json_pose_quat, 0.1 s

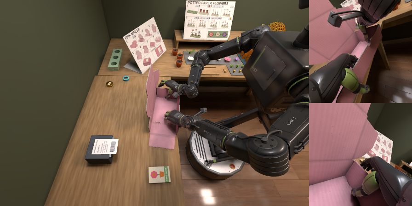R 540 -140 820, 44 -21 -87, 48 -77 43, 74, tips 15 2 125, 21 91 126, 4 91 126, -12 92 122, -28 92 108. L 476 76 791, -1 -19 -98, -65 75 -14, 71, tips 15 -3 124, 21 -90 126, 5 -86 123, -13 -91 121, -28 -92 108. Base. Camera 619 548 1533, -2 -63 -77, -100 0 2
{"right": {"position": [0.540, -0.140, 0.820], "rotation": [0.173, 0.921, 0.294, 0.186], "gripper": 0.074, "thumb": [0.015, 0.002, 0.125], "index": [0.021, 0.091, 0.126], "middle": [0.004, 0.091, 0.126], "ring": [-0.012, 0.092, 0.122], "little": [-0.028, 0.092, 0.108]}, "left": {"position": [0.476, 0.076, 0.791], "rotation": [0.037, 0.344, -0.934, 0.087], "gripper": 0.071, "thumb": [0.015, -0.003, 0.124], "index": [0.021, -0.090, 0.126], "middle": [0.005, -0.086, 0.123], "ring": [-0.013, -0.091, 0.121], "little": [-0.028, -0.092, 0.108]}, "base": [0.000, 0.000, 0.000]}

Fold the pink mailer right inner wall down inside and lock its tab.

{"right": {"position": [0.540, -0.148, 0.821], "rotation": [0.187, 0.921, 0.292, 0.176], "thumb": [0.013, 0.003, 0.125], "middle": [0.004, 0.092, 0.126], "little": [-0.028, 0.093, 0.108]}, "left": {"position": [0.465, 0.078, 0.768], "rotation": [0.059, 0.347, -0.934, 0.058], "gripper": 0.074, "index": [0.021, -0.091, 0.126], "middle": [0.004, -0.094, 0.129], "ring": [-0.012, -0.091, 0.122], "little": [-0.027, -0.093, 0.108]}}
